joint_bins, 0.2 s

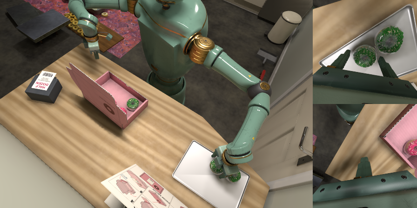R joints 100 45 -76 122 139 -127 149, 440 -172 109, -1 0 -100, 46 89 0, 0. L joints 110 97 -100 85 122 -104 -11, 371 647 32, 0 0 -100, 52 86 0, 84. Torso joints 210. Base. Camera 766 557 873, -41 -33 -85, -73 68 8

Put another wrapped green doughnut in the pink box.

128 128 128 128 128 128 128 0 125 128 125 127 125 136 124 194 128 128 128 128
